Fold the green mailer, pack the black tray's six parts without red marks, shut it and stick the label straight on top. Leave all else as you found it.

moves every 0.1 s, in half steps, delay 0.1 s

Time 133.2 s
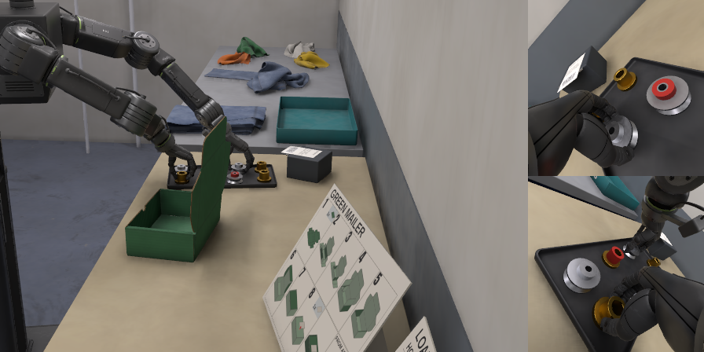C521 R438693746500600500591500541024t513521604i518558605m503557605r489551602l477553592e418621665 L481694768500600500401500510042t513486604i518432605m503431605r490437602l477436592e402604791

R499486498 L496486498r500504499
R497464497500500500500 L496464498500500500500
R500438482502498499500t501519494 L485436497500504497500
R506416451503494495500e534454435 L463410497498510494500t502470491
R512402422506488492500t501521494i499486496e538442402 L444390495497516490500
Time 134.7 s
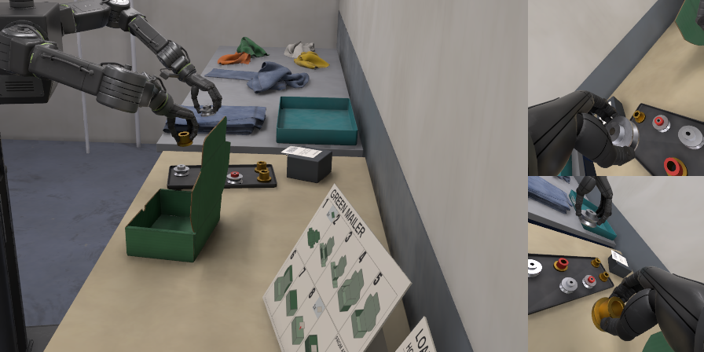C521 R446646706513598512578482560024t513521604i518557605m503557606r489551602l477553592e418589609 L454641767518598492408520535041t514487605i518433605m503432605r490439602l477438592e369574826

R516394398508482491500e414434392 L426382497495520488500
R516394398508482491500e403440401 L426382497495520488500e407484526
R516394398508484491500e398450410 L428382498495520488500e409504522
R516394398508484491500e396462423 L439402496494518490500e425510516
R517394399509484489500 L461438497
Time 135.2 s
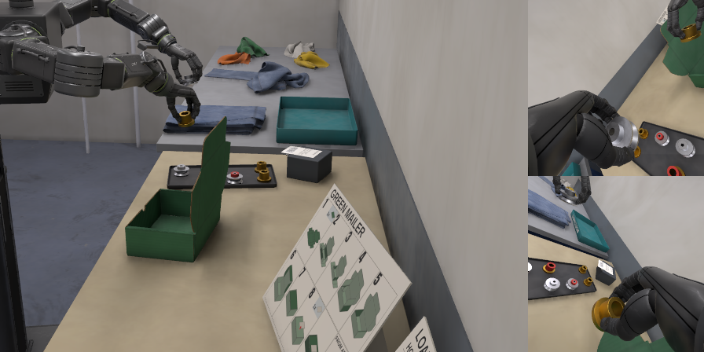C521 R449625685517597519569475568024t513521604i518557605m503557606r489551602l477553592e399577589 L440617767525596487416529546042t513487604i518433605m503432605r489439602l477438592e350571831

R516410416508486491500 L480470498
R512440446
hold
R501488492
hold
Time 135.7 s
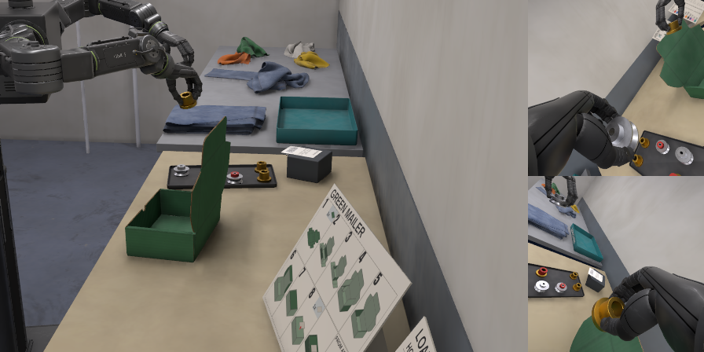C521 R452611673520595524562469572024t513521604i518557605m503557606r489551602l477553592e388575583 L437611766527595484418531549042t513487604i518433605m503432605r489439602l477438592e347572832

hold
hold
hold
hold
L498500501
hold
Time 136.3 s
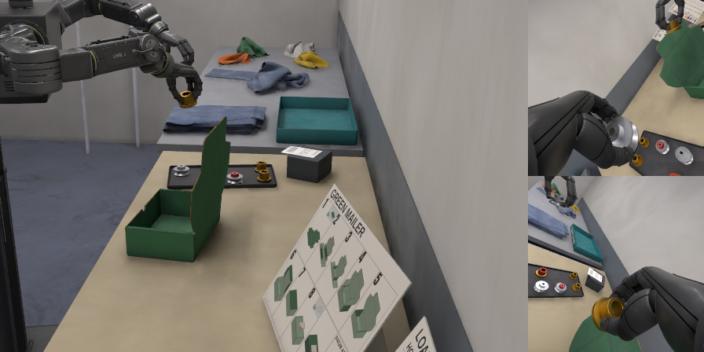C521 R452611673520595524562469572024t513521604i518557605m503557606r489551602l477553592e388575583 L437611766527595484418531549042t513487604i518433605m503432605r489439602l477438592e347572832

hold
hold
R497498500 B500499500
B497491496
B491478490
B486464485
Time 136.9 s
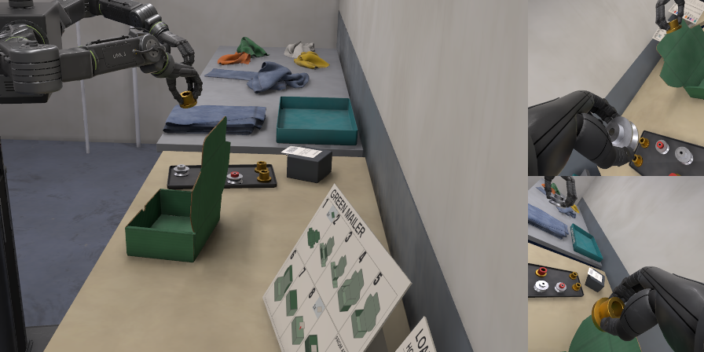C521 R452611671520595523563470572024t513521604i518557605m503557606r489551602l477553592e385575577 L437612765526595483419531549042t513487604i518433605m503432605r489439602l477438592e348572827

B483455481
B482453480
B484459482
B489470487
B495485493
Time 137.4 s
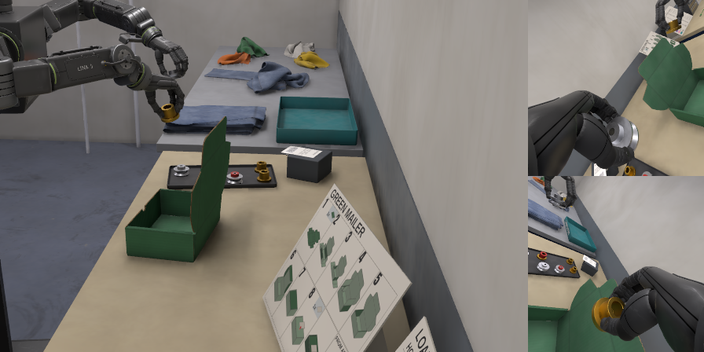C521 R443611635522595523567468567024t513521604i518557605m503557606r489551602l477553592e372575551 L435611730525595483422531555042t513487604i518433605m503432605r489439602l477438592e351572803

hold
hold
hold
hold
R493498488502500499500
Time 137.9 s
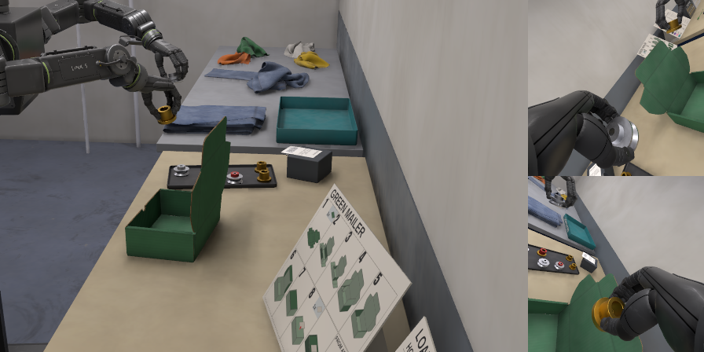C521 R443611636522595521568470567024t513521604i518557605m503557606r489551602l477553592e372575550 L435612731525595481423531555042t513487604i518433605m503432605r489439602l477438592e351572802

hold
hold
hold
hold
hold
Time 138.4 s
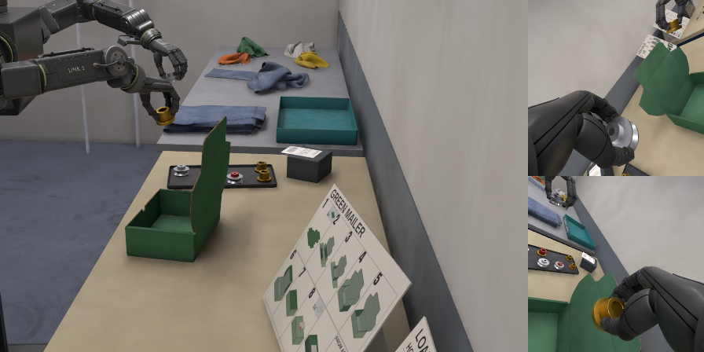C521 R443611635522595522568469567024t513521604i518557605m503557606r489551602l477553592e372576550 L435612729525595482423531555042t513487604i518433605m503432605r489439602l477438592e352572802

hold
hold
R492542496497514505500 L501530467503498503500
R486588496493526514500 L507562437505498509500
R482624494491536518500 L509588409507496512500
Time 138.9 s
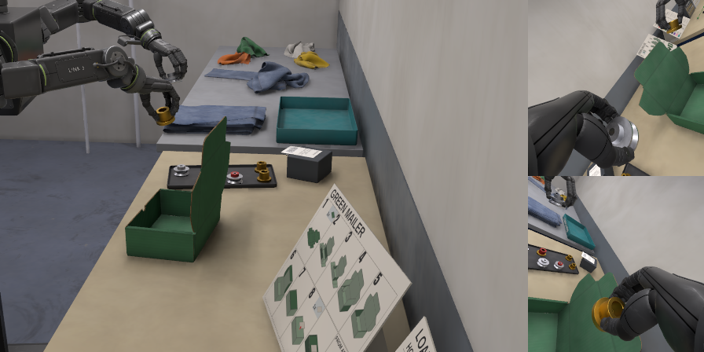C521 R442615634521596520571471564024t513521604i518557605m503557606r489551602l477553592e372577550 L435614727524595483422530555042t513487604i518433605m503432605r489439602l477438592e356571800

R481636493490540519500 L513596398507496512500
R481636493490542519500 L512598393507496512500
R478636492490544519500 L510596394507496512500r501503499
R478636495490544519500e554542530 L508596394507496512500e622540418
R478638495490542519500e557548536 L509598396507494512500e614550409
